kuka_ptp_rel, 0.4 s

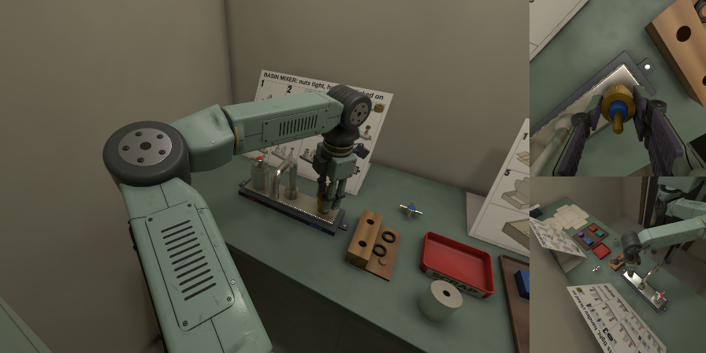R joints -70 109 88 102 71 88 7, 701 145 76, 0 0 -100, -63 -78 0, 39. Torso joints 584. Base. Head 31 40. Camera 229 44 523, 66 40 -64, 52 -86 0

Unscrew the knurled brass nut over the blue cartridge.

PTP_REL {A1 0.17, A2 -0.23, A3 -0.30, A4 -0.14, A5 0.21, A6 0.45, A7 -46.01}
GRIP(25.0)
